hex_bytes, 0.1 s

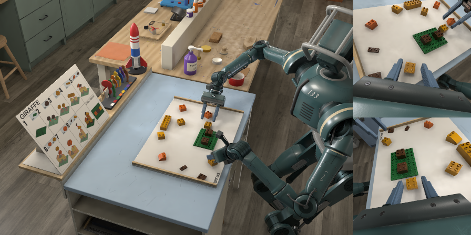R 172 1167 1484, -26 66 -70, -94 -1 34, 47. L 183 1156 1216, -37 70 61, 86 0 52, 48. Base. Camera 1221, 1 62 79, 100 -2 0

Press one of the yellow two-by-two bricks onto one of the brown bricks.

7F47F383B800800800917800800800800800800902800800800
